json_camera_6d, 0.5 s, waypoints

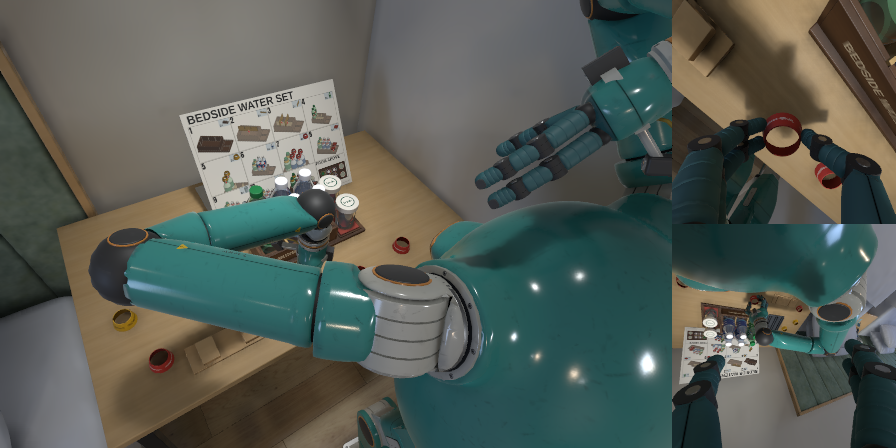R 185 -66 416, -69 41 60, -44 42 -80, 126, tips 0 -75 146, 12 74 147, -12 74 147. L -55 129 834, -8 66 75, 22 -72 66, 36, tips 0 26 145, 12 -26 146, -12 -28 147. Base. Camera 775, 9 -66 -75
{"right": {"position": [0.185, -0.066, 0.416], "rotation": [0.578, 0.809, 0.108, -0.437, 0.419, -0.796], "gripper": 0.126, "thumb": [0.000, -0.075, 0.146], "index": [0.012, 0.074, 0.147], "middle": [-0.012, 0.074, 0.147]}, "left": {"position": [-0.055, 0.129, 0.834], "rotation": [-0.973, -0.213, 0.085, 0.216, -0.719, 0.660], "gripper": 0.036, "thumb": [0.000, 0.026, 0.145], "index": [0.012, -0.026, 0.146], "middle": [-0.012, -0.028, 0.147]}, "base": [0.000, 0.000, 0.000]}

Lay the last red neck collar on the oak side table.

{"right": {"position": [0.186, -0.066, 0.415], "rotation": [0.578, 0.809, 0.108, -0.437, 0.419, -0.796], "gripper": 0.126, "thumb": [0.000, -0.075, 0.146], "index": [0.012, 0.074, 0.147], "middle": [-0.012, 0.074, 0.147]}, "left": {"position": [-0.060, 0.163, 0.865], "rotation": [-0.973, -0.213, 0.084, 0.215, -0.720, 0.660], "gripper": 0.022, "thumb": [0.000, 0.018, 0.143], "index": [0.012, -0.021, 0.145], "middle": [-0.012, -0.020, 0.145]}, "base": [0.000, 0.000, 0.000]}
